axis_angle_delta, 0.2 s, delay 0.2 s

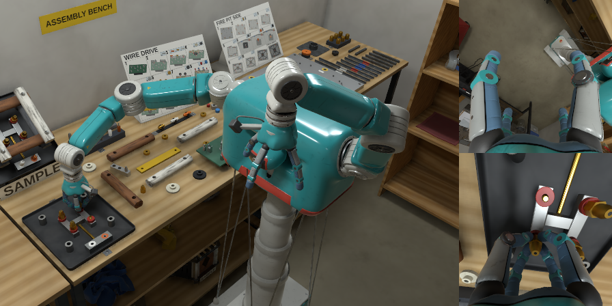R 540 -449 48, -1 0 -100, 83 -56 -1, 14, tips 0 -14 123, 14 0 123, 0 13 123, -13 0 123. L 433 237 576, 0 0 -100, 0 -100 0, 126, tips 0 73 123, 73 0 123, 0 -73 123, -73 0 123. Base. Camera 1109 690 1240, -60 -51 -62, -68 73 6

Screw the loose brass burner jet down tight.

right position: 0.1 0.0 0.0; rotation: -0.01 -0.01 -1.00 48.3; gripper: 0.0; thumb: 0.0 1.6 -0.9; index: -2.4 0.0 -1.5; middle: 0.0 -2.4 -1.4; ring: 2.0 0.0 -1.3
